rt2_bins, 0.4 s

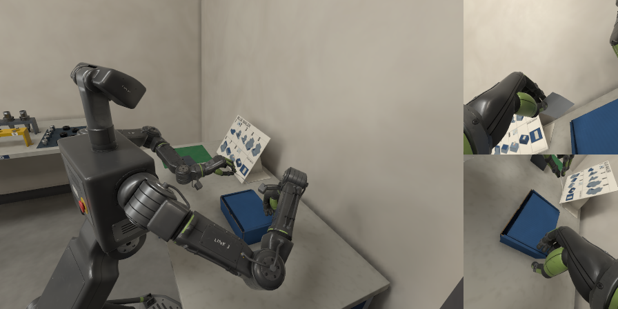R 475 -281 949, -7 -13 -99, 42 90 -15, 31, tips 15 23 124, 21 70 125, 4 70 125, -12 70 121, -28 72 109. L 520 -20 1006, 79 -27 -55, -51 19 -84, 0, tips 14 -38 124, 20 -52 125, 3 -49 125, -10 -40 66, -22 -39 59. Base. Camera -155 -678 1569, 63 63 -45, 72 -69 5

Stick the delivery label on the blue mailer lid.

0 128 128 128 128 128 128 173 128 128 128 128 128 128 128 128 128 128 128 128 128 128 128 115 59 118 129 128 126 255 128 130 127 128 128 128 129 126 127 128 128 128 128 128 128 128 128 128
